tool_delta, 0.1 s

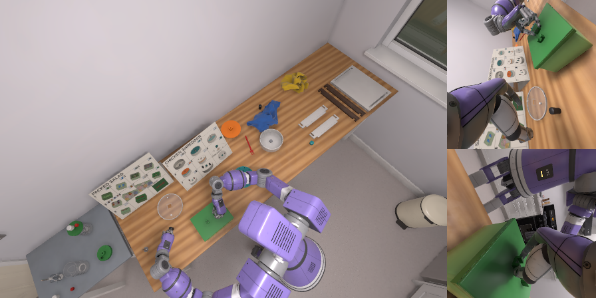R -168 1340 147, -49 78 -40, 63 -1 -78, 8, tips 15 31 124, 15 63 125, 7 45 63, -10 43 56. L -443 1283 22, -53 81 25, -43 0 -90, 35, tips 15 -13 124, 15 -81 125, 6 -44 74, -10 -40 66. Base. Camera 1471, -8 92 39, 100 9 0

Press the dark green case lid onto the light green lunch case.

R503500506500500500492t506541478i508461478m500500500r500500500 L500500501500500500499t500500500i500500500m500500500r500500500 B500500500
